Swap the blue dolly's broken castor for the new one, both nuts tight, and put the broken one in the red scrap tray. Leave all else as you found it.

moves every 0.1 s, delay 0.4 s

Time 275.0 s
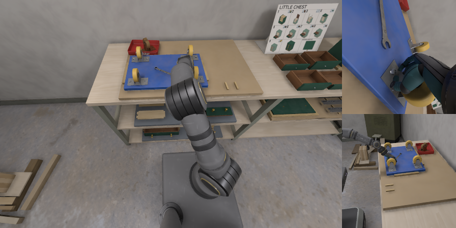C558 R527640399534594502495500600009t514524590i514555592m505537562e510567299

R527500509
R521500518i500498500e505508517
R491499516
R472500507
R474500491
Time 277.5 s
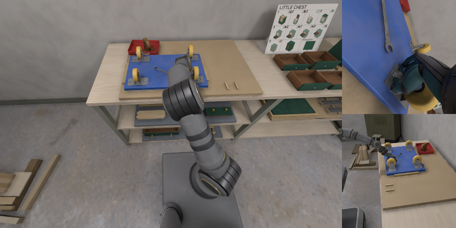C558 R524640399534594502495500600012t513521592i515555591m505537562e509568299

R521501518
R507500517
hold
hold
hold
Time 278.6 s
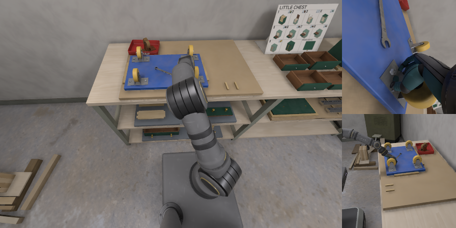C558 R529640400534594502495500600009t515524591i515555591m505537562e511567300

R527499509e511501510
R522499518i499500501
R503500516
R474500507
R473500492
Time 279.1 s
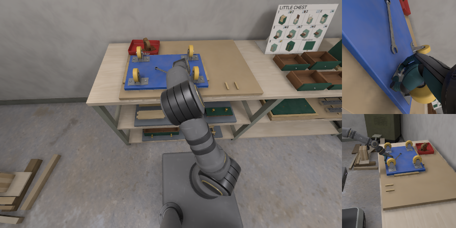C558 R524640395534594503494499600009t515524591i516555591m505537562e509565295

R486500482
R511500484
R528500493
R527499509
R519501517
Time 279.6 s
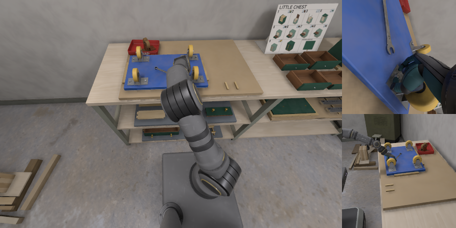C558 R523640398534594502494500600010t514523591i515555592m505537562e507568298

R491500516i500497499
R473501507
R474500492
R486500482t502502499
R511500484
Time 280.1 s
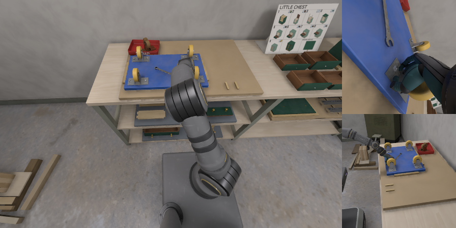C558 R529640397534594502495500600009t515524591i515556592m505537562e510566298

R529499493
R527500509
R520501517i499497500
R491499516
R473500507
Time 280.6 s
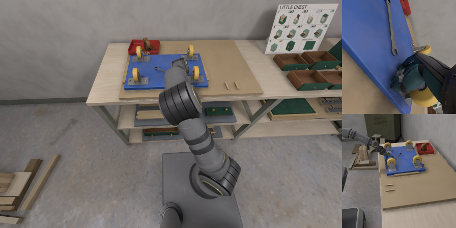C558 R523640395534594502495500600009t514524591i515555591m505537562e507566295

R474500492
R486500482
R511500484
R528500493
R527500509
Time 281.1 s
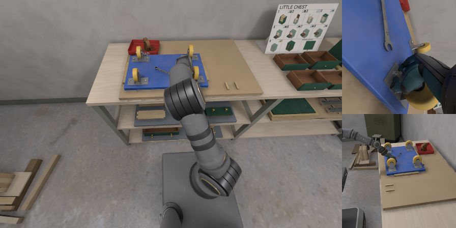C558 R526640399535594502495500600011t512522591i514555592m505537562e509568299

R520501517
R491500516
R473500507
R474500492
R486500482
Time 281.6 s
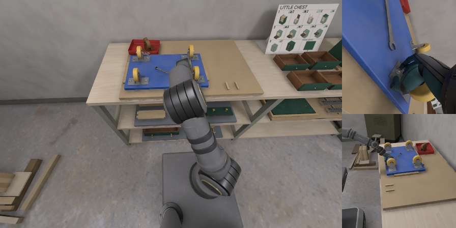C558 R528640395534594502495500600010t514524590i514557592m505537562e510565296

R512500484
R528500492
R527501508
R519501517
R491501517e493513512
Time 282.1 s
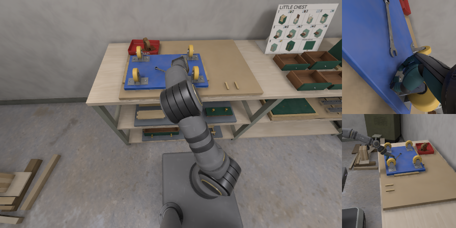C558 R522640397534594502495500600010t514523591i514555592m505537562e508567297

R474500508i500499500e484512503
R474500492
R485500482
R511500484i500501500
R529499493
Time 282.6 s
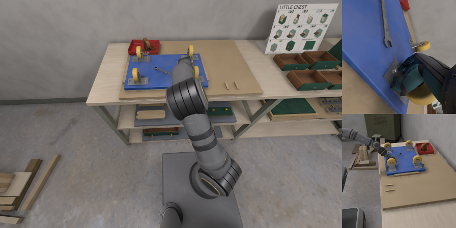C558 R529640398534594502495500600009t514524590i515555591m505537562e510567299

R528500508
R522501517i499497500
R506501517i500497500
hold
hold
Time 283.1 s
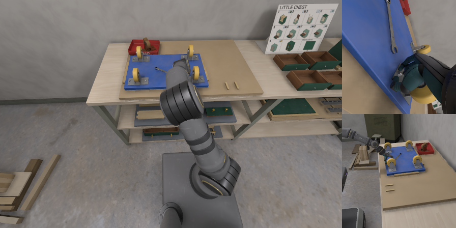C558 R525640395534594503494499600011t514524590i515558592m505537562e509565295

R501500501
Ri500501501
R498500501
R485500500i499502501
R473500497
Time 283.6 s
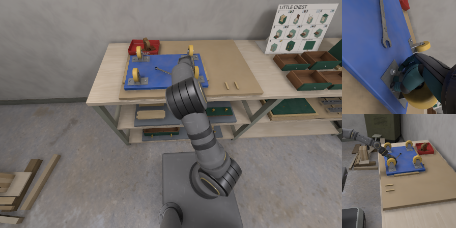C558 R530640400534594502495500600009t514524590i515554591m505537562e511567300

R474501489
R484501482
R510501485t503501499
R529499493t501500500
R528500508
R518501516i500497500
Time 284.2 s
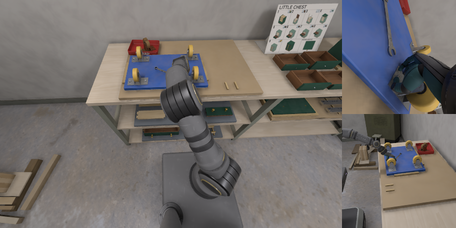C558 R522640398534594502495499600010t513523591i514556592m505537562e508568298

R491501515
R474501506i500499500
R474500492
R486501484
R511500486t501502499
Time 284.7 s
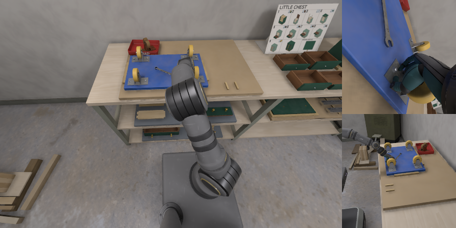C558 R529640398534594502495500600010t515523591i514555592m505537562e510566298

R528499494t500501500
R528500507
R518501515
R491501515
R473500507i500499500
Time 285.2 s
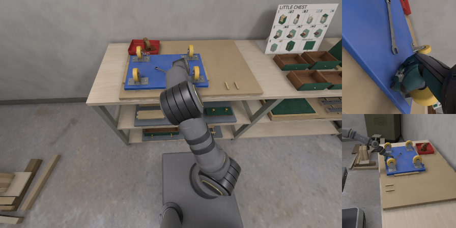C558 R524640395534594503494499600010t515524590i514556592m505537562e508566296

R474500492
R485501484
R512501486i500501500
R528500494
R528500507
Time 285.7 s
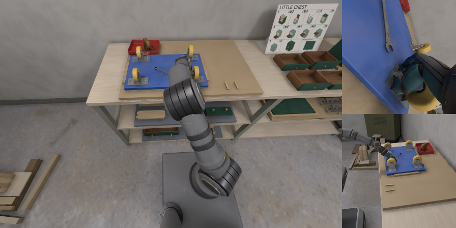C558 R524640399534594502495500600011t512522591i515555592m505537562e509567299

R518501515
R490500515
R473500507t500503499i500498499m500500499
R474500492i500498499m500500497
R486500484t503505498
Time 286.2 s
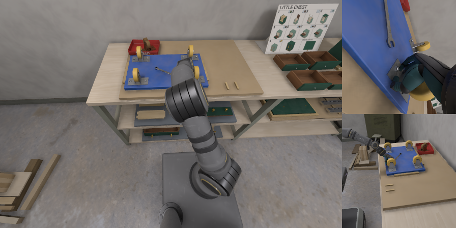C558 R529640396534594502495500600009t514524591i515556591m505537562e510565297

R511500486t502500500i500501501m500500502
R528500494m500500502
R527500508e510500509
R522500516m500500501
R507499516t499498501
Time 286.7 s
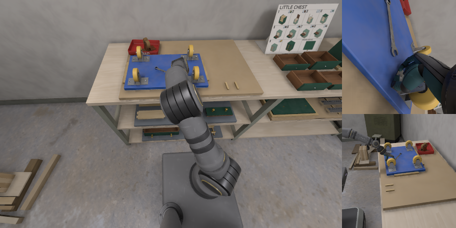C558 R523641396534594502495500600006t514526590i515554590m505537559e508567297

R491499508i498505503
R475500493i499502501
R485501483
R511501486t502501499i499500500
R528499493i500499500
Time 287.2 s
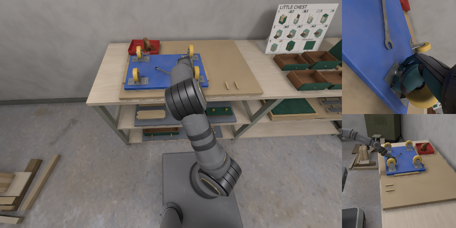C558 R527640399534594502495500600009t514524591i515554591m505537562e510567299

R528500503
R521501507
R507501508
Ri500499500
hold
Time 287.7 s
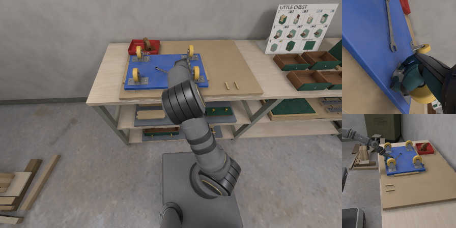C558 R527640395534594502494499600011t515523590i514558592m505537562e509565295

hold
R501500500
hold
Ri500501500
Ri500501501
hold
Ri499502501
hold
R500499500t499498500i499504500
R497494500
R492488499500498500500
R481482492499488502500i500500501
R471479484498477505500i500499500
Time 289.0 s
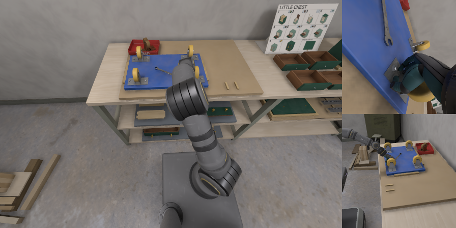C558 R530640397534594502495500600009t515524590i514555591m505537562e511566298

R464480475496465507500
R461481470496458509500
R460482468496454509500
R460483469496453509500
R460486470495452508500
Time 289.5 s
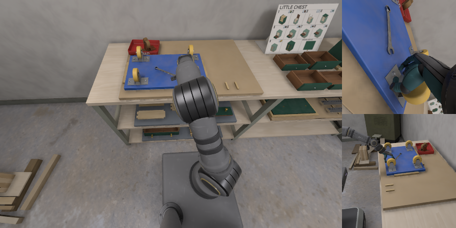C558 R523635394531595506479501598012t514522590i514557592m505537562e515561294

R461489472495452508500
R462492474494452507500e502504512
R464495475494452506500
R465498477494452505500
R467500478494452504500
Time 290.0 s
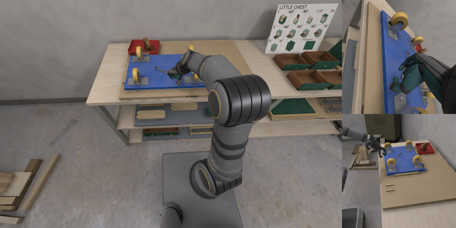C558 R505629381513598514422501563012t514522590i514557592m505537562e532554288

R468501479493452503500
R468502479493451502500
R468503480493452502500
R469504480494452502500
R469504480494453501500
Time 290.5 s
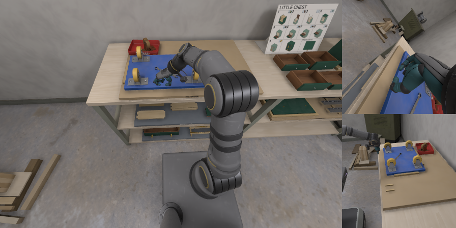C558 R489627370497600509400498497012t514522590i514557592m505537562e532557295

R470503480495454501500
R473503483495461501500
R480502487496469501500
R489501492497482501500
hold
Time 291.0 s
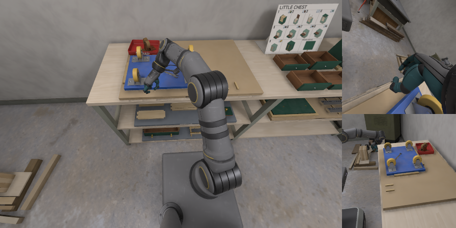C558 R475628361494600496427493432012t514522590i514557592m505537562e525569310

R499500499500498500500
hold
hold
R501499500
B506497500
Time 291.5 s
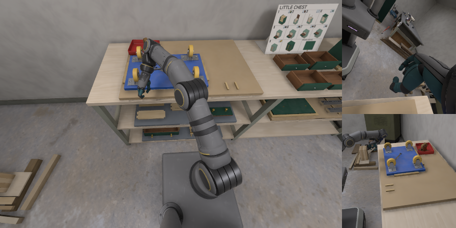C558 R468629356495599490455489412012t514522590i514557592m505537562e517582317

B516491500
B528484500
B539478499
B547474499
B553470500
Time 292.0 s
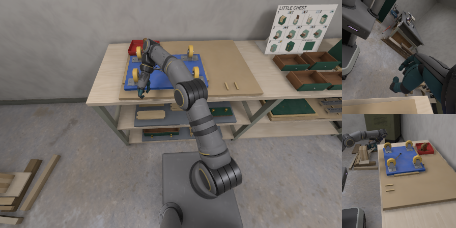C558 R468629357495599491455489412012t514522590i514557592m505537562e517582317

B557468500
B558468499
B555470499
B550472500
B543476500
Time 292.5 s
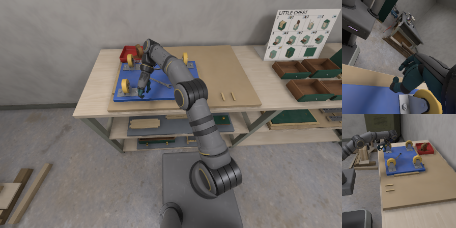C558 R468629356495599490455489412012t514522590i514557592m505537562e515582314

B533481499
B522488499
B510494500
hold
hold
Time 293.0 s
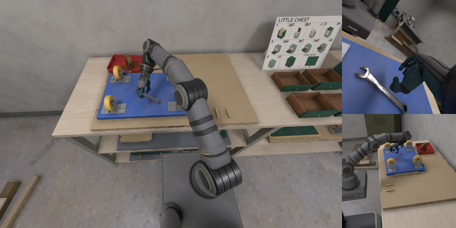C558 R468629356495599490455489412012t514522590i514557592m505537562e515582314

hold
hold
hold
hold
hold
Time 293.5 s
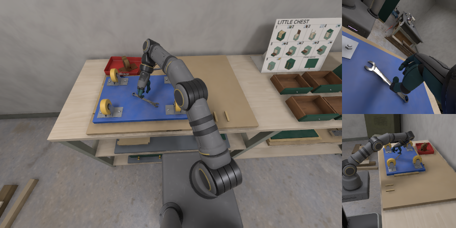C558 R468629356495599490455489412012t514522590i514557592m505537562e517582317

hold
R501505500
R501512500500501500500
R502521500500502500500
R502526500500503500500
R502525500500503501500
R501520500
R501513500
R500508500
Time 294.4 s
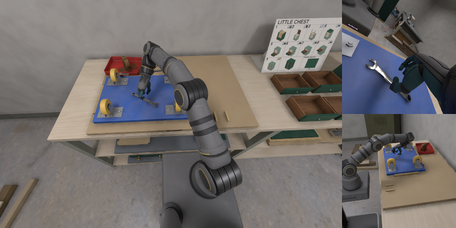C558 R468633356495599490454489412012t514522590i514557592m505537562e517582317

hold
hold
hold
hold
hold
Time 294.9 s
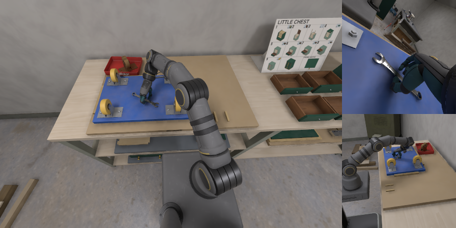C558 R469641356494599490452489413012t514522590i514557592m505537562e518583318

hold
R501500499500499500500t500502500i500497500
R500500499t501505500i501495500
Ri501495500
Ri501495500
Ri500495500
Rt500501500i500495500
Rt500502500i500497500
Rt500499500i501499499
